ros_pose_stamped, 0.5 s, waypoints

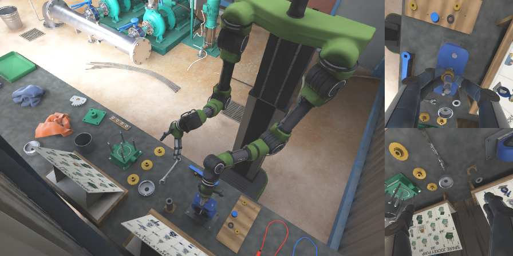R 518 -268 1103, 49 -7 -87, 30 95 9, 126, tips 0 -75 145, 12 74 146, -12 74 147. L 600 34 1026, -2 3 -100, 98 21 -1, 16, tips 0 17 145, 12 -15 147, -12 -16 146. Base. Camera 1047 241 2207, -51 -35 -79, -60 80 3
right_pose: {position: {x: 0.5180, y: -0.2682, z: 1.1029}, orientation: {x: 0.158, y: 0.953, z: 0.006, w: 0.257}}
right_gripper: {position: 0.1261}
right_thumb: {thumb_x: 0.0000, thumb_y: -0.0749, thumb_z: 0.1453}
right_index: {index_x: 0.0115, index_y: 0.0740, index_z: 0.1464}
right_middle: {middle_x: -0.0115, middle_y: 0.0740, middle_z: 0.1465}
left_pose: {position: {x: 0.5998, y: 0.0342, z: 1.0264}, orientation: {x: -0.629, y: -0.777, z: -0.006, w: 0.016}}
left_gripper: {position: 0.0160}
left_thumb: {thumb_x: 0.0000, thumb_y: 0.0173, thumb_z: 0.1448}
left_index: {index_x: 0.0115, index_y: -0.0152, index_z: 0.1469}
left_middle: {middle_x: -0.0115, middle_y: -0.0163, middle_z: 0.1464}
base: {forward: 0.0000, left: 0.0000, turn_left: 0.000}

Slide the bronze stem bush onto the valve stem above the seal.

right_pose: {position: {x: 0.5180, y: -0.2684, z: 1.1029}, orientation: {x: 0.158, y: 0.953, z: 0.006, w: 0.257}}
right_thumb: {thumb_x: 0.0000, thumb_y: -0.0751, thumb_z: 0.1452}
right_index: {index_x: 0.0115, index_y: 0.0735, index_z: 0.1468}
right_middle: {middle_x: -0.0115, middle_y: 0.0738, middle_z: 0.1462}
left_pose: {position: {x: 0.5999, y: 0.0342, z: 1.0170}, orientation: {x: -0.629, y: -0.777, z: -0.006, w: 0.016}}
left_gripper: {position: 0.0014}
left_thumb: {thumb_x: 0.0000, thumb_y: 0.0058, thumb_z: 0.1404}
left_index: {index_x: 0.0115, index_y: -0.0042, index_z: 0.1429}
left_middle: {middle_x: -0.0115, middle_y: -0.0082, middle_z: 0.1433}
